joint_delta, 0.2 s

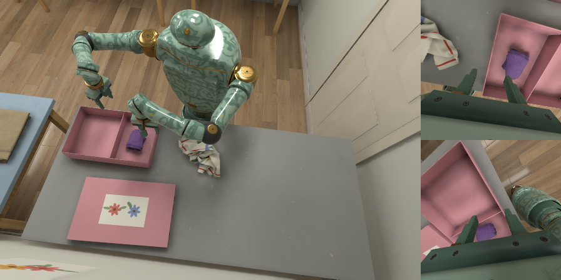R joints 91 71 -61 124 148 -137 15, 415 -327 181, 2 -1 -100, -100 -1 -2, 59. L joints 101 0 -78 88 133 -127 151, 452 -68 159, 0 -1 -100, 31 -95 1, 60. Torso joints 233. Base. Camera 798 350 1112, -40 -14 -90, -42 91 5

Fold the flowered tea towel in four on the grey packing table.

R502498499501501499503500 L500501500501501500500500 B499500509
